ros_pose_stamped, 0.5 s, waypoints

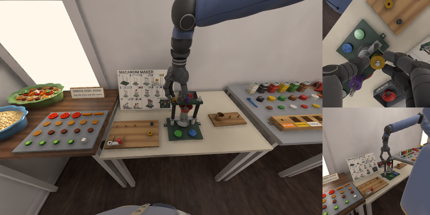R 610 -1 236, 1 1 -100, 62 79 1, 24, tips 0 -24 176, 15 23 177, -15 23 178. Head 8 42. Camera 139 8 587, 74 10 -67, 14 -99 0
pose: {position: {x: 0.6095, y: -0.0009, z: 0.2362}, orientation: {x: 0.326, y: 0.945, z: 0.003, w: 0.002}}
gripper: {position: 0.0244}
thumb: {thumb_x: 0.0000, thumb_y: -0.0241, thumb_z: 0.1756}
index: {index_x: 0.0152, index_y: 0.0226, index_z: 0.1774}
middle: {middle_x: -0.0152, middle_y: 0.0230, middle_z: 0.1779}
head: {pan: 0.139, tilt: 0.730}

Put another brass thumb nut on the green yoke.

pose: {position: {x: 0.6087, y: 0.0005, z: 0.2617}, orientation: {x: 0.305, y: 0.952, z: 0.003, w: 0.000}}
gripper: {position: 0.0346}
thumb: {thumb_x: 0.0000, thumb_y: -0.0318, thumb_z: 0.1756}
index: {index_x: 0.0152, index_y: 0.0307, index_z: 0.1776}
middle: {middle_x: -0.0152, middle_y: 0.0308, middle_z: 0.1780}
